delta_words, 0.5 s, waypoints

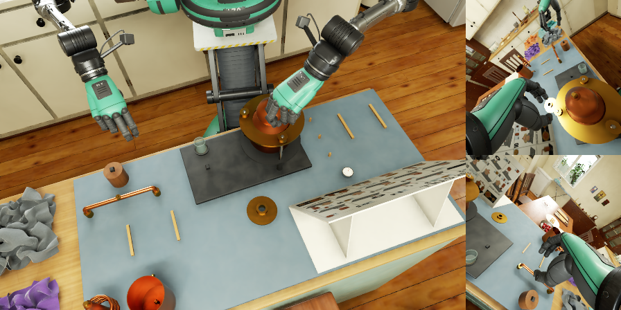R -301 675 496, 6 99 -13, 46 -14 -88, 37, tips 15 21 124, 24 73 125, 6 72 125, -10 40 66, -21 39 59. L 81 657 500, 0 100 0, 88 0 48, 31, tips 15 -24 124, 24 -70 125, 6 -70 125, -9 -40 66, -21 -39 60. Base. Camera 929, -6 85 52, 100 7 0

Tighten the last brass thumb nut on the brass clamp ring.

R right 0t500500500i500500501m501500500r500500500l500500500 L right 7 up 2 away 38 ccw 34 open 1t500500500i500500500m500501500r500500500l500500500
